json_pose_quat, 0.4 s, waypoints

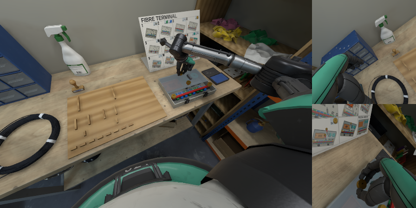R 536 -326 962, 0 1 -100, 42 -91 -1, 19, tips 16 30 123, 24 65 125, 6 63 124, -10 42 56, -22 42 51. L 362 379 1301, 0 -1 -100, -99 -16 0, 96, tips 15 12 123, 21 -106 124, 4 -106 125, -13 -107 122, -28 -104 102. Base. Head -18 52. Camera 96 -22 1363, 54 -19 -82, -30 -95 2
{"right": {"position": [0.536, -0.326, 0.962], "rotation": [0.004, -0.977, -0.214, 0.000], "gripper": 0.019, "thumb": [0.016, 0.030, 0.123], "index": [0.024, 0.065, 0.125], "middle": [0.006, 0.063, 0.124], "ring": [-0.010, 0.042, 0.056], "little": [-0.022, 0.042, 0.051]}, "left": {"position": [0.362, 0.379, 1.301], "rotation": [0.002, 0.763, -0.647, 0.002], "gripper": 0.096, "thumb": [0.015, 0.012, 0.123], "index": [0.021, -0.106, 0.124], "middle": [0.004, -0.106, 0.125], "ring": [-0.013, -0.107, 0.122], "little": [-0.028, -0.104, 0.102]}, "base": [0.000, 0.000, 0.000], "head": [-0.307, 0.907]}

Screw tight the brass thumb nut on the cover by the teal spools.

{"right": {"position": [0.535, -0.327, 0.963], "rotation": [0.007, -0.818, -0.575, -0.001], "gripper": 0.026, "thumb": [0.016, 0.027, 0.124], "index": [0.024, 0.068, 0.125], "middle": [0.006, 0.067, 0.124], "ring": [-0.010, 0.042, 0.057], "little": [-0.021, 0.041, 0.051]}, "left": {"position": [0.361, 0.378, 1.301], "rotation": [0.002, 0.763, -0.647, 0.003]}}
